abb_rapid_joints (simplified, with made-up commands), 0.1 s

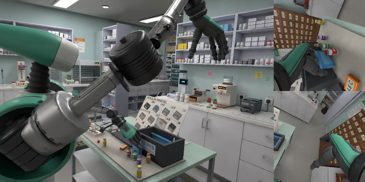R joints 135 16 -81 44 -95 99 -152, 568 -135 556, 0 0 -100, 100 0 0, 96, tips 15 -12 123, 21 106 124, 4 106 125, -13 107 122, -28 104 102. L joints 35 79 -45 120 83 -34 -62, 479 235 69, 58 8 -81, -13 99 0, 56, tips 15 2 124, 15 -95 125, 6 -43 74, -10 -40 66, -21 -39 59. Torso joints 284. Base. Camera 96 -665 523, 38 91 -15, 93 -38 4
T_ROB_R: MoveAbsJ [134.6,16.4,-80.9,44.4,-95.0,99.0,-152.2], v10, fine, tool0;
T_ROB_R: g_MoveTo 96.0;
T_ROB_R: Set_thumb [15.0,-12.0,123.1];
T_ROB_R: Set_index [21.1,105.6,124.2];
T_ROB_R: Set_middle [3.9,106.3,125.3];
T_ROB_R: Set_ring [-12.5,106.7,121.6];
T_ROB_R: Set_little [-28.1,104.3,102.2];
T_ROB_L: MoveAbsJ [34.5,78.5,-44.8,120.0,83.1,-33.5,-62.4], v10, fine, tool0;
T_ROB_L: g_MoveTo 56.4;
T_ROB_L: Set_thumb [14.9,2.1,124.2];
T_ROB_L: Set_index [14.9,-95.3,125.3];
T_ROB_L: Set_middle [6.0,-43.2,74.4];
T_ROB_L: Set_ring [-10.2,-40.2,66.0];
T_ROB_L: Set_little [-21.5,-39.3,59.5];
Set_torso [284.1];
Set_base [0.0,0.0,0.0];

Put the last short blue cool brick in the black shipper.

T_ROB_L: g_MoveTo 36.8;
T_ROB_L: Set_thumb [15.1,-10.5,125.1];
T_ROB_L: Set_index [15.0,-82.7,126.1];
T_ROB_L: Set_middle [6.0,-43.2,73.4];
T_ROB_L: Set_ring [-10.3,-40.2,65.8];
T_ROB_L: Set_little [-21.2,-39.1,59.0];
Set_base [0.0,0.1,0.0];
